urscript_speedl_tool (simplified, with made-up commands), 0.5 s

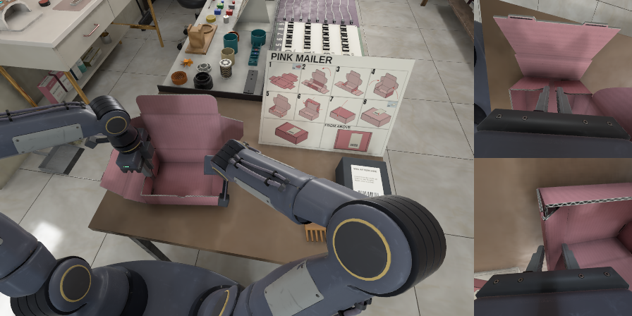R -61 627 396, -17 87 46, -99 -16 -4, 35. L -274 607 386, 6 100 2, 5 -2 100, 15. Base. Camera 677, -2 82 57, 100 3 0

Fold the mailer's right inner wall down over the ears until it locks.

right: speedl(in_tool([0.016, -0.018, 0.027, 0.34, -0.29, -0.03]), a=5)
right: rq_move(255)
left: speedl(in_tool([0.003, 0.001, -0.010, 0.00, 0.00, 0.00]), a=5)
left: rq_move(213)
set_base([0.000, 0.000, 0.000])
